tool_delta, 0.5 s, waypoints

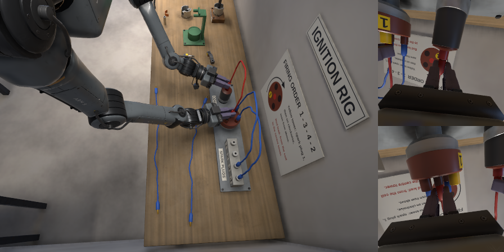R 236 791 451, 94 21 28, -28 0 96, 14. L 229 782 600, 94 21 -26, 27 0 96, 14. Base. Camera 925, 5 90 43, 100 -6 0

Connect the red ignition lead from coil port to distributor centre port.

R513500503500502500486 L514500503500502500486
